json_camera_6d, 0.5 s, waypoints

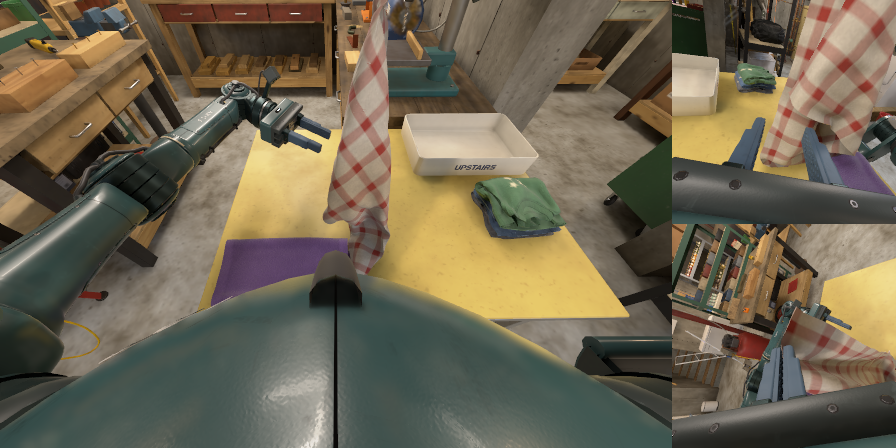R 56 -265 247, -75 -10 65, 65 2 76, 2. L -34 -189 514, 91 42 -2, -36 76 -54, 44. Base. Head 0 54. Camera 1323, 0 -58 -81
{"right": {"position": [0.056, -0.265, 0.247], "rotation": [0.093, -0.994, -0.050, 0.652, 0.023, 0.758], "gripper": 0.002}, "left": {"position": [-0.034, -0.189, 0.514], "rotation": [0.216, -0.496, -0.841, -0.364, 0.759, -0.540], "gripper": 0.044}, "base": [0.000, 0.000, 0.000], "head": [-0.001, 0.948]}

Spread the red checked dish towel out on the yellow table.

{"right": {"position": [0.057, -0.265, 0.247], "rotation": [0.089, -0.995, -0.051, 0.655, 0.020, 0.755], "gripper": 0.000}, "left": {"position": [-0.037, -0.197, 0.498], "rotation": [0.194, -0.490, -0.850, -0.482, 0.707, -0.518], "gripper": 0.044}, "base": [0.000, 0.000, 0.000], "head": [-0.001, 0.947]}
